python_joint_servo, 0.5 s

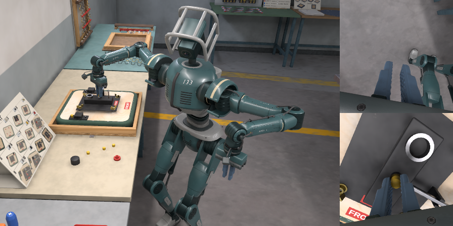R joints 86 118 -89 117 -90 87 -1, 223 -539 140, 1 -1 -100, -1 -100 1, 15. L joints 72 102 -67 121 97 -93 26, 295 453 186, -1 -1 -100, 11 -99 1, 14. Torso joints 400. Base. Camera 1181 963 1030, -63 -60 -50, -71 71 4
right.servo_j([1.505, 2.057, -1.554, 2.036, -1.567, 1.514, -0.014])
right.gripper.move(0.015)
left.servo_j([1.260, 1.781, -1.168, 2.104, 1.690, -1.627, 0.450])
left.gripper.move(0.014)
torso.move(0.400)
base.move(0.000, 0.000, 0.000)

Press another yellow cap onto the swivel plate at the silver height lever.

right.servo_j([1.504, 2.060, -1.549, 2.033, -1.555, 1.518, -0.029])
right.gripper.move(0.030)
left.servo_j([1.261, 1.780, -1.167, 2.103, 1.691, -1.629, 0.450])
